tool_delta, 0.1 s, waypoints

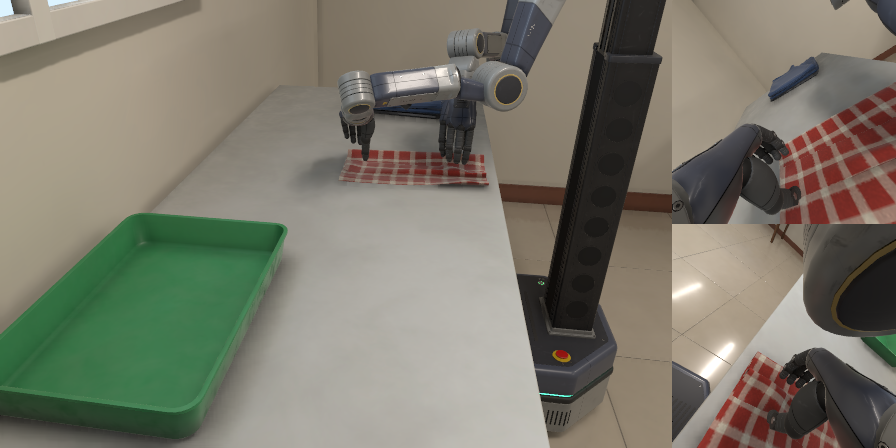R 289 468 1243, 3 99 16, -19 16 -97, 47, tips 15 15 124, 21 78 125, 4 77 125, -13 79 121, -28 80 109. L 68 469 1276, 6 97 25, -2 25 -97, 47, tips 15 -15 124, 21 -77 126, 4 -78 125, -13 -78 122, -28 -80 109. Base. Camera 531, 0 47 88, 100 0 0

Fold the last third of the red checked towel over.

R498489502500500500501t500499500i500500500m500500500r500500500l500500500 L502489504500500500501t500500500i500500500m500500500r500500500l500500500 B500500500
